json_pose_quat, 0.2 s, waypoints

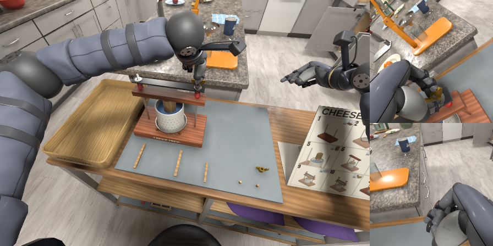R 598 -321 269, 36 59 -72, 85 -52 0, 0, tips 21 44 80, 17 47 124, 6 43 75, -10 40 66, -22 39 60. L 554 -23 286, 6 -3 -100, -98 17 -6, 10, tips 15 -33 124, 24 -60 125, 7 -58 126, -10 -43 56, -22 -42 51. Base. Head 2 51. Camera 127 3 598, 63 2 -77, 4 -100 0
{"right": {"position": [0.598, -0.321, 0.269], "rotation": [0.184, -0.808, -0.454, -0.327], "gripper": 0.000, "thumb": [0.021, 0.044, 0.080], "index": [0.017, 0.047, 0.124], "middle": [0.006, 0.043, 0.075], "ring": [-0.010, 0.040, 0.066], "little": [-0.022, 0.039, 0.060]}, "left": {"position": [0.554, -0.023, 0.286], "rotation": [0.013, -0.644, 0.764, -0.028], "gripper": 0.010, "thumb": [0.015, -0.033, 0.124], "index": [0.024, -0.060, 0.125], "middle": [0.007, -0.058, 0.126], "ring": [-0.010, -0.043, 0.056], "little": [-0.022, -0.042, 0.051]}, "base": [0.000, 0.000, 0.000], "head": [0.038, 0.884]}

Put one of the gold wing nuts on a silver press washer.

{"right": {"rotation": [0.185, -0.806, -0.461, -0.324], "index": [0.017, 0.048, 0.125]}, "left": {"position": [0.554, -0.023, 0.284], "rotation": [0.009, -0.644, 0.765, -0.021], "gripper": 0.000, "thumb": [0.017, -0.050, 0.119], "index": [0.022, -0.050, 0.122], "middle": [0.006, -0.050, 0.122], "little": [-0.021, -0.041, 0.051]}, "base": [0.001, 0.000, 0.000], "head": [0.039, 0.883]}
